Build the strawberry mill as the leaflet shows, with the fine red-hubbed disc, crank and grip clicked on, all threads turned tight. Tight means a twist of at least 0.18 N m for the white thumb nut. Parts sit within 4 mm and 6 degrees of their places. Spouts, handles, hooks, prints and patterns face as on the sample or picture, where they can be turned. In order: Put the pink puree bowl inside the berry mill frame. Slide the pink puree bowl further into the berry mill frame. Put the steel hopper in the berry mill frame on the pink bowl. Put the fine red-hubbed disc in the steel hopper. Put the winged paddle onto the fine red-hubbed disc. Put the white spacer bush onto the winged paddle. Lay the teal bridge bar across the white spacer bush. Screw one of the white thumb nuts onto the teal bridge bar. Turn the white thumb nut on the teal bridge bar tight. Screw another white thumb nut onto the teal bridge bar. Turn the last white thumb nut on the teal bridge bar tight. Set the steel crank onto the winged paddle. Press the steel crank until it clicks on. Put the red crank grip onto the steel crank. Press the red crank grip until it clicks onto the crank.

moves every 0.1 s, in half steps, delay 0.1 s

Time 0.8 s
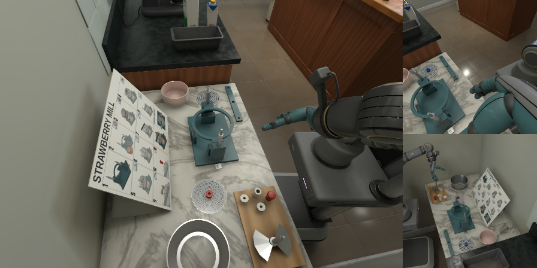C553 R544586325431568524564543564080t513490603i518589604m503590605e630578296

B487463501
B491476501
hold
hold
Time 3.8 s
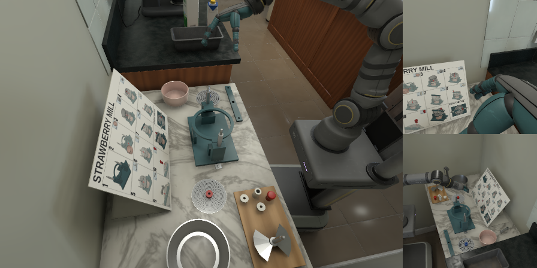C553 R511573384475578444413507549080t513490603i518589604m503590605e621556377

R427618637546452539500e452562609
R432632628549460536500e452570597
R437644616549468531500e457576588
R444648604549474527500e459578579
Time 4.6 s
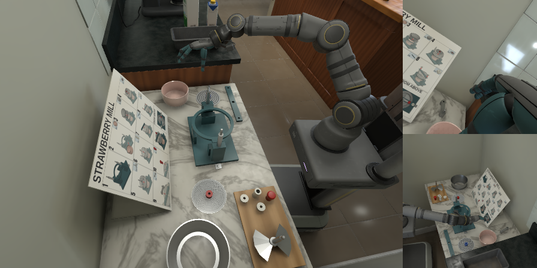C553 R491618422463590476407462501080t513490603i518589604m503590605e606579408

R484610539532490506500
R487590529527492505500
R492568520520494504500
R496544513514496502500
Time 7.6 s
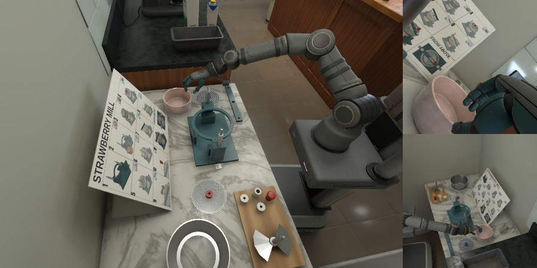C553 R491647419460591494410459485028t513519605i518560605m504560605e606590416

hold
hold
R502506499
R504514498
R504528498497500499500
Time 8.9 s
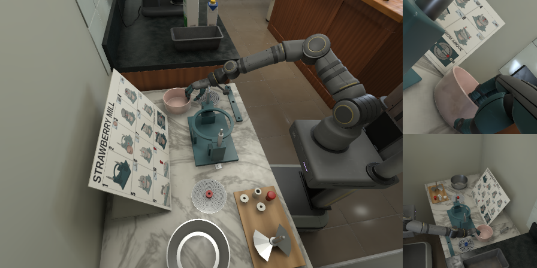C553 R492658418460591493410459486016t513525605i518554605m504554605e606596419

Rt502523490i499485494m500493497
Rt503526485i499481491m500490496
Rt504528481i500477488m500490495
hold
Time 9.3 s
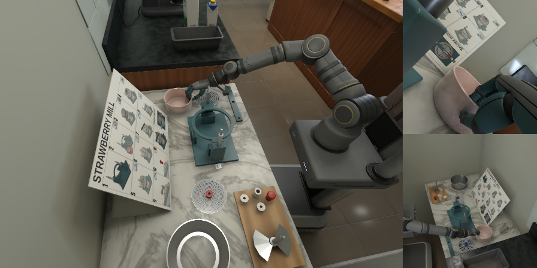C553 R492658418460591493410459486000t514537601i518549603m503550603e606596419

Rt504529480i497476487m501488495
Rt504529480i499475486m501487494
Ri499474486
hold
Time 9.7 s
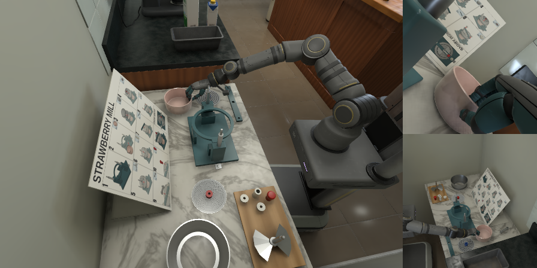C553 R492658418460591493410459486000t514538601i517548604m503549604e606596419

hold
hold
R500492500
R500478500
R500450500
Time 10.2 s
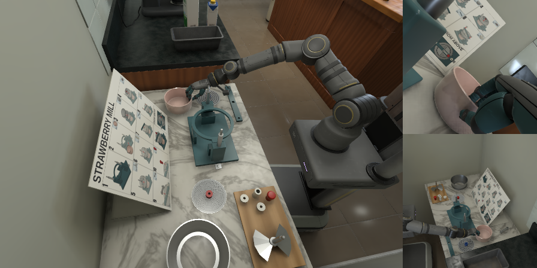C553 R492658418460591493410459486000t514538601i518548604m502549604e606596419

R500420500
R502390499501498502500
R508368498501496502500
R518362496501490502500
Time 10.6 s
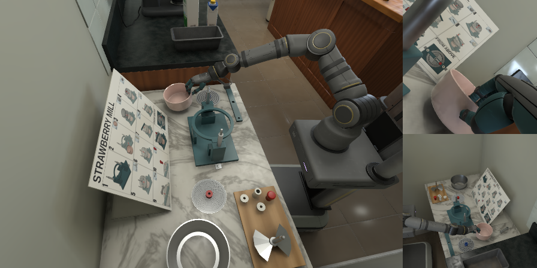C553 R492647418460592493410460485000t514538601i518548604m502549604e607589416

R530362489499482503500e531438469
R540370482499474503500e535452476
R550374480497468504500
R559380475497462504500
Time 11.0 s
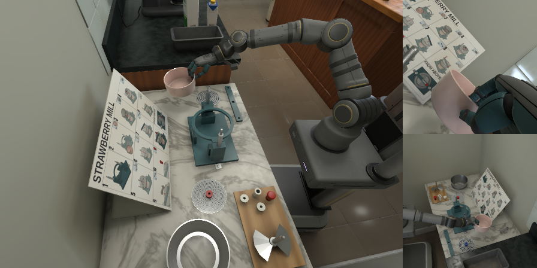C553 R496625416460591490411459478000t514538601i518548604m502549604e612578411

R569386472497458504500
R572396471497454504500
R576408469497452504500i499474484m502486493
R578422468496450502500
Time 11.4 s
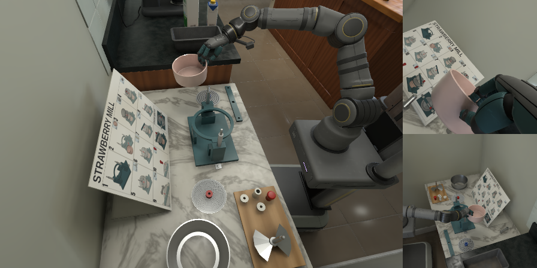C553 R508604411463590479421457456000t514538601i518548604m502549604e619573409

R578438468496450502500
R578464468496450502500
R578490468495450503500
R577522466495450503500
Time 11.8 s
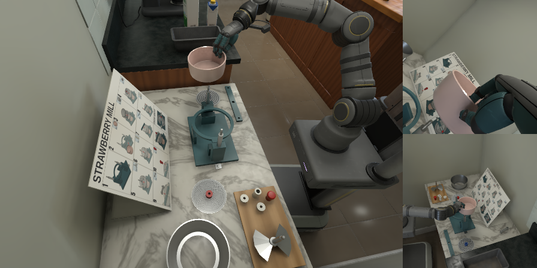C553 R522594405470590468436456437000t514537601i517548604m500548604e623574410

R577548466495450503500
R577572466495450503500t504530480m504487492
R575588467495452503500
R572602469496454500500
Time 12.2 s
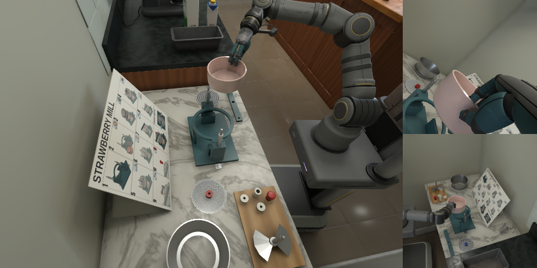C553 R535603399479589459457454422000t514537601i517548604m502548604e627577414

R567612469496456500500
R562618471496460500500
R558620473496464500500
R549622478498468501500
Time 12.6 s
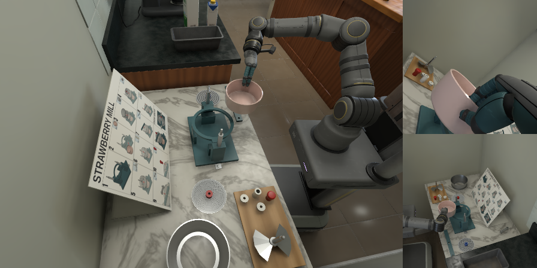C553 R545619395489588454474453416000t514537601i517548604m503548604e629582418

R541624479498472501500
R530620485498480501500
R520612490497488499500
R511588495
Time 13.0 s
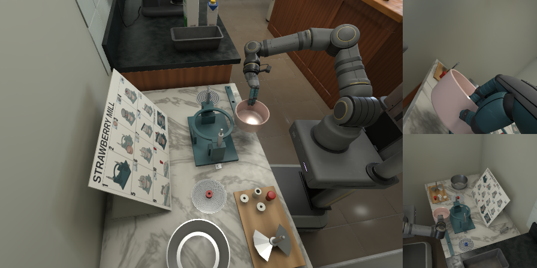C553 R553640391496588452489452413000t514537601i517548604m503549604e628590423

R504560496500496500500t503529481
R501530497
hold
hold
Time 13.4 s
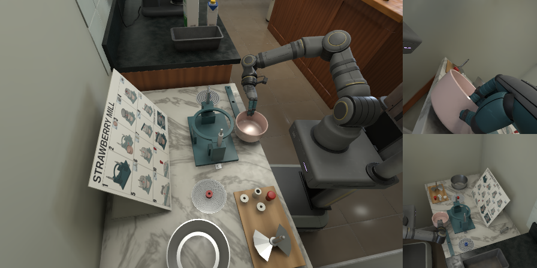C553 R554652390498588452492452413000t514537601i517548604m503549604e626595425

hold
hold
hold
R498498501
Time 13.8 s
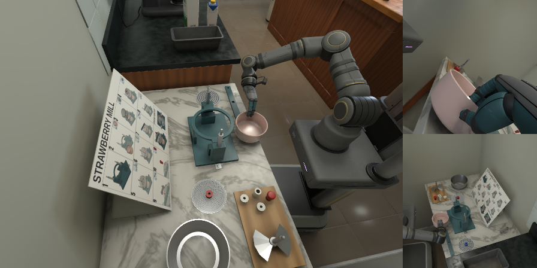C553 R554652390498588452492452413000t514537601i517548604m503549604e626595425

R498496501
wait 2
R493500499496504500500
R484502499491508500500
R466504495488518499500
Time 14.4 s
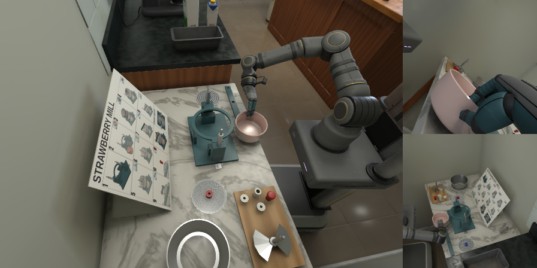C553 R554652390497587451491451413000t514537601i517548604m503549604e626595425

R450506489487528500500
R437506485491538500500
R430504481494542501500
R435504481498538501500
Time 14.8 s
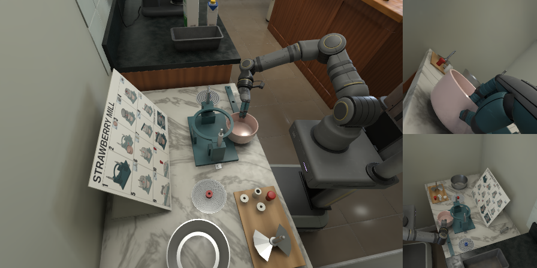C553 R544654388488584447475446420000t514537601i517548604m503549604e625599426

R445506483498532501500
R463508489
R479508493500512500500t502522488i500479489m501489494
R492506497t500508497i500493497m500496498
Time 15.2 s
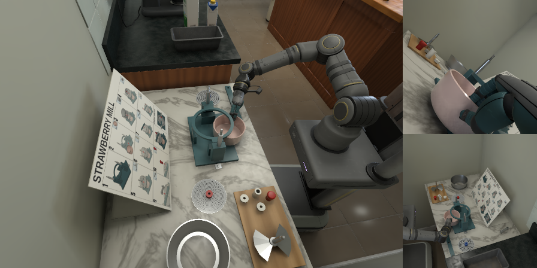C553 R536655386481584449464446424000t514537601i517548604m503549604e624599426

Rt500499500i500501500m500501500
R498502501500502500500t500499500i500501500m500501500
Rt500498500i500501500m500501500
Rt500497500i500501499m500501499
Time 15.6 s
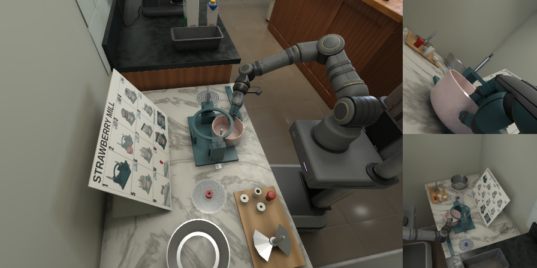C553 R536655385480584450462446425003t514536601i517551605m503552605e624599426

Rt500496500i500502499m500503499
Rt500496500i500502499
R500500500t500498500i500502500
Rt500496502i500501501m500500501
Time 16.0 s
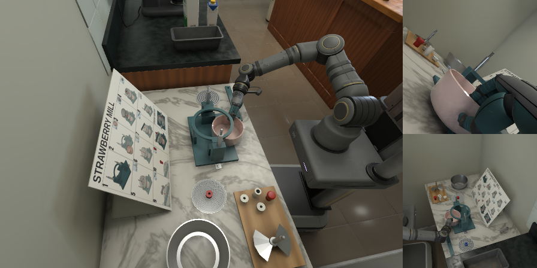C553 R536655386480584450462446425009t513532601i517553604m503554604e624599426

Rt500495502m500500501
Rt499494503i501500501
R500502500i501501500
Rt500497501i501501500
hold
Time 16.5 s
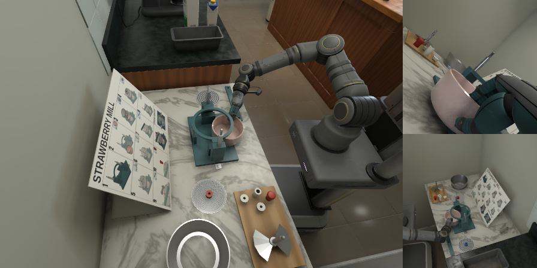C553 R536655386480584450462446425016t513526604i517554605m503554605e624599426

Rt500499500
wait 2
R499490498
R501478497502498499500t500497500i500503500m500503500
R504456494507496501500t500491500i500509500m500509500
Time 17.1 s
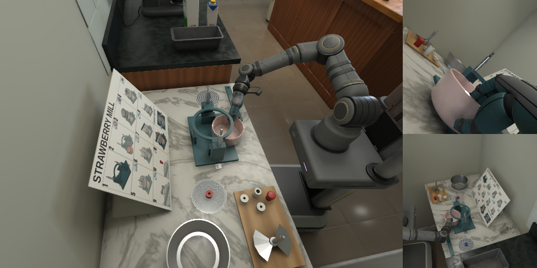C553 R536655386480584450462446425017t513524604i518554605m503554605e624599426

R508438489514492502500t500486500i500514500m500514500
R513432482522486505500t500487500i500513500m500513500
R517438476528480506500t500491500m500510500
R520456472533478508500m500507500
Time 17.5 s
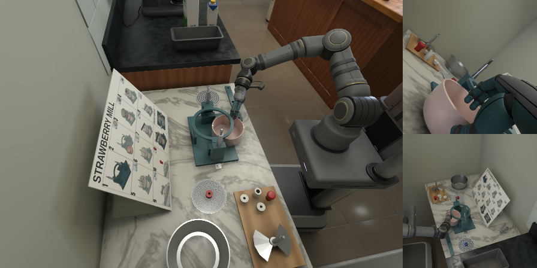C553 R538646384481588456467452418044t513511604i518569605m503568605e626589422

R523476471534476510500m500502500
R524490472536474513500
R524496472534474514500
R524500472533472517500e513470480
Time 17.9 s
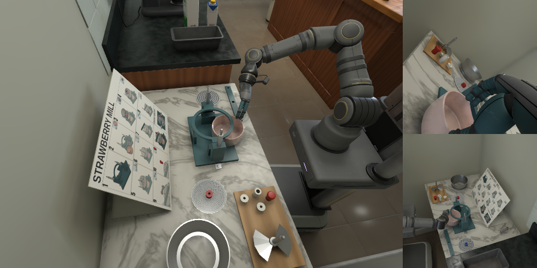C553 R541642380480593470480466408050t513508604i518570605m503571605e627583418

R526502471531472518500
R526514471530470521500
R525532474531470522500
R523558475527472522500
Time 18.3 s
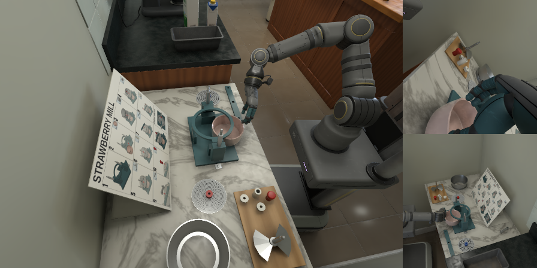C553 R545642376474595484498483401050t513508604i518571605m503571605e629578415

R521578480523474520500
R515578486516482514500
R507566492509488509500
R493542495504496512500
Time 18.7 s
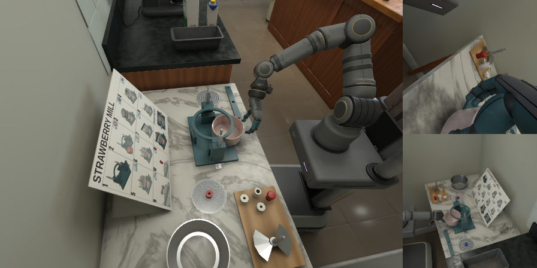C553 R548655373464593493515499401050t513508604i518571605m503571605e628579416

R480522496498498519500
R464510495495500530500
R451506495493500539500
R443506493494500546500
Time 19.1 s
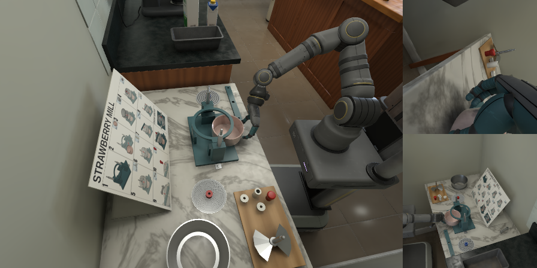C553 R546659372456589492517500401050t513508604i518571605m503571605e628582418

R439504495493500548500
R443504493494502541500
R448504495494502532500
R460502495496500520500
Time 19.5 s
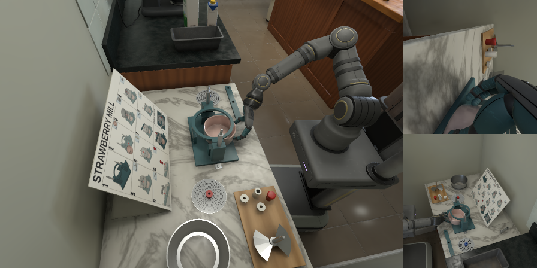C553 R534659371433573489516500401050t513508605i518571605m503571605e628595425

R471500496
R483500497500500504500
hold
Rm500499500
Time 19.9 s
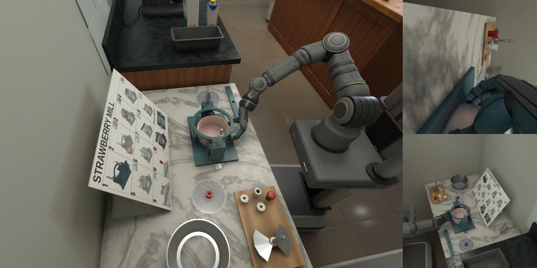C553 R530659370428568488516500401050t513508605i518571605m503571605e626597426

hold
hold
R497500499
R496500500
hold
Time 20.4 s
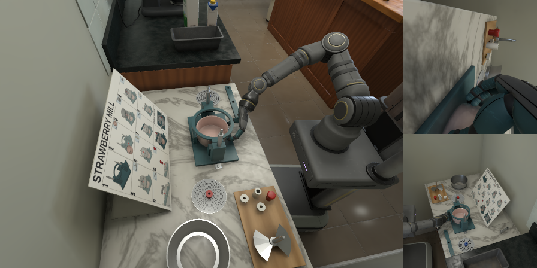C553 R529659370428568488516500401050t513508604i518571605m503571605e625597426

R496500500
R496500500
hold
hold
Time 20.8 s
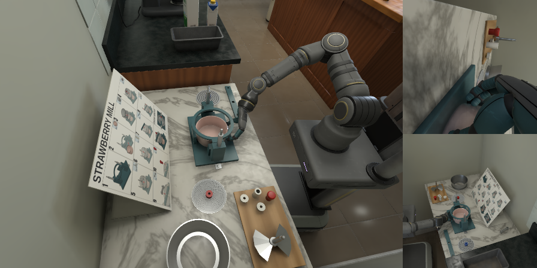C553 R529659370428568488516500401050t513508604i518571605m503571605e625597426

hold
R512492501
R521482503
R531476505
R532472506
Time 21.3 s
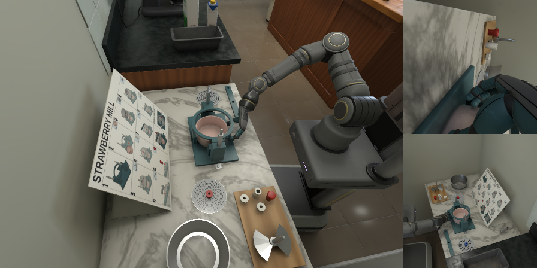C553 R530658370428568488516500401050t513508604i518571605m503570605e627597426

R524466504
R512454501
R503426501
R500396500
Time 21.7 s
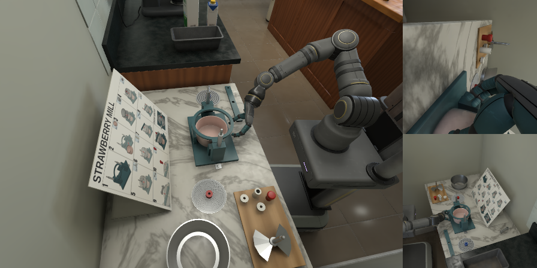C553 R534653371428568488516500401050t513508604i518571605m503570605e632594425

R498372501
R497362499e524444468
R497360499
R499366498
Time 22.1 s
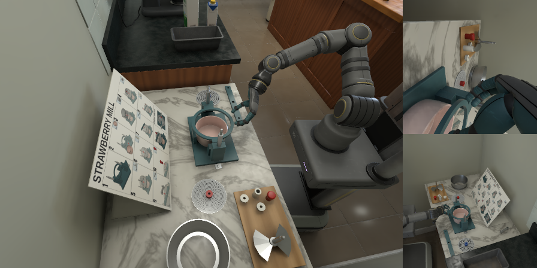C553 R535631371428568488516500401050t513508604i518571605m503570605e637583419

R499392498
R499422498
R497456499
R498478501
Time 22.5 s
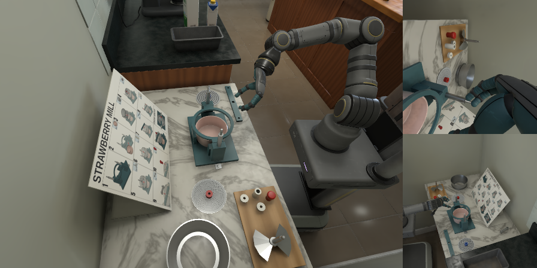C553 R535615371428568488516500401050t513508604i518571605m503570605e639579416

hold
hold
hold
B501500500
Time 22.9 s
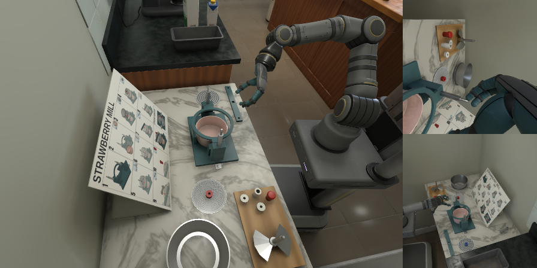C553 R535612371428568488516500401050t513508604i518571605m503570605e639579416

B508496500
B521490500
B535483500
B545478500
